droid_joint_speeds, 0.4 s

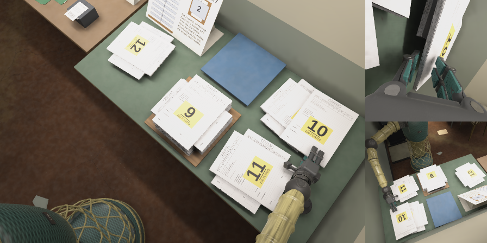R joints 106 45 35 61 18 -2 16, 1073 -590 59, 86 4 -50, 50 2 87, 40. Torso joints 619. Base. Camera 569 -405 1160, 22 28 -93, 67 -74 -7

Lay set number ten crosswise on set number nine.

[0.00, -0.01, -0.01, -0.01, 0.01, -0.01, 0.01, 1.00, 0.000, 0.000, 0.000, 0.000]
